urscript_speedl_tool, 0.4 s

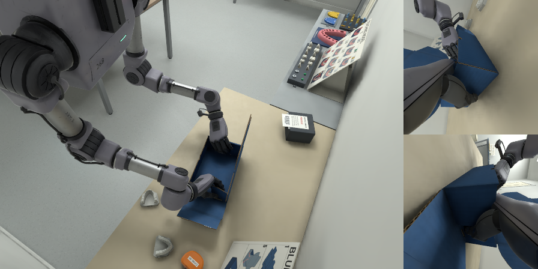R 80 924 432, 68 72 -13, 25 -7 97, 0, tips 13 40 124, 21 54 125, 5 51 126, -11 50 121, -29 53 109. L 121 921 641, 48 84 -23, 24 13 96, 9, tips 15 -35 124, 21 -58 124, 5 -60 125, -12 -63 122, -32 -65 110. Base. Camera 944, 2 79 61, 100 -3 0

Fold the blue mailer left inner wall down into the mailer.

speedl(in_tool([0.000, 0.000, 0.000, 0.00, 0.00, 0.00]), a=5) # right
rq_move(255) # right
set_thumb([0.000, 0.000, 0.000]) # right
set_index([0.000, 0.000, 0.000]) # right
set_middle([0.000, 0.000, 0.000]) # right
set_ring([0.000, 0.000, 0.000]) # right
set_little([0.000, 0.000, 0.000]) # right
speedl(in_tool([0.006, 0.000, -0.002, 0.06, 0.69, -0.01]), a=5) # left
rq_move(228) # left
set_thumb([0.001, 0.003, 0.000]) # left
set_index([0.000, -0.003, 0.000]) # left
set_middle([0.000, -0.003, -0.001]) # left
set_ring([0.000, -0.004, 0.000]) # left
set_little([0.000, -0.003, 0.000]) # left
set_base([0.000, 0.000, 0.000])
